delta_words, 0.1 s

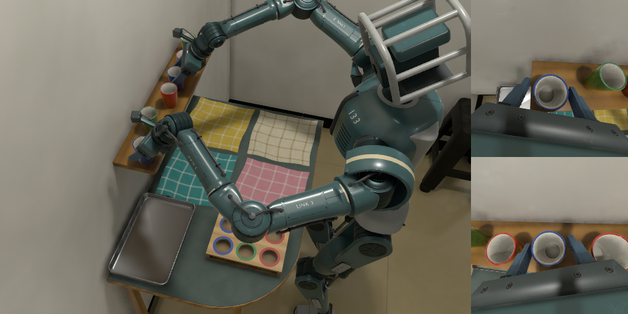R -182 929 1085, -64 77 0, -1 -1 100, 69. L -249 931 775, -58 76 28, 44 0 90, 74. Base. Camera 2064, 2 78 62, 100 -2 0

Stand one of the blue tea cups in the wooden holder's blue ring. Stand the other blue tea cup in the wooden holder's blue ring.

R down 1 L down 2 B500500500
